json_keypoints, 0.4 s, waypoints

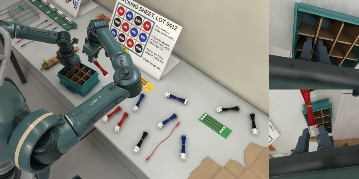R 527 -24 237, 3 28 -96, -100 7 -1, 24. L 524 132 67, 0 0 -100, -7 -100 0, 12. Base. Camera -141 -638 1132, 53 32 -78, 51 -86 0
{"right": {"points": [524.2, -57.1, 352.0, 549.1, -25.1, 237.0, 505.4, -22.1, 236.7]}, "left": {"points": [523.9, 131.9, 186.8, 523.2, 115.6, 66.9, 525.4, 147.4, 66.8]}, "base": [0.0, 0.0, 0.000]}

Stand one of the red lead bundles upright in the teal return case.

{"right": {"points": [541.2, -64.4, 348.4, 563.0, 0.5, 248.5, 529.3, 2.9, 248.4]}, "left": {"points": [491.8, 117.4, 226.2, 498.3, 78.5, 107.4, 504.7, 150.0, 106.0]}, "base": [0.3, 0.1, 0.000]}
